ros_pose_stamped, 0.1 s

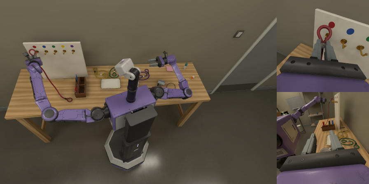R 354 -333 306, 20 98 -6, 98 -20 0, 42. L 670 541 373, 96 2 -27, 2 -100 0, 15. Base. Camera -456 306 1283, 47 -33 -82, -44 -89 11
right_pose: {position: {x: 0.3539, y: -0.3327, z: 0.3063}, orientation: {x: -0.564, y: -0.460, z: -0.531, w: 0.434}}
right_gripper: {position: 0.0420}
left_pose: {position: {x: 0.6699, y: 0.5409, z: 0.3728}, orientation: {x: -0.797, y: -0.008, z: -0.603, w: 0.006}}
left_gripper: {position: 0.0155}
base: {forward: 0.0000, left: 0.0000, turn_left: 0.000}

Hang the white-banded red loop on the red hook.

right_pose: {position: {x: 0.3539, y: -0.3329, z: 0.3063}, orientation: {x: -0.564, y: -0.460, z: -0.531, w: 0.434}}
left_pose: {position: {x: 0.6711, y: 0.5392, z: 0.3697}, orientation: {x: -0.797, y: -0.008, z: -0.603, w: 0.006}}
left_gripper: {position: 0.0000}
